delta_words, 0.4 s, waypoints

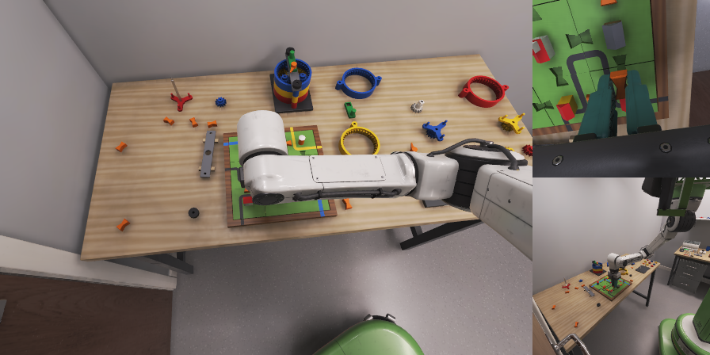R -7 573 227, 0 100 0, 11 0 -99, 15. Base. Head -30 65. Camera 646, 0 91 42, 100 0 0

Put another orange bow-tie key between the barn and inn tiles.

R right 2 down 35 tipaway 0 close 6 B500500500 E500499
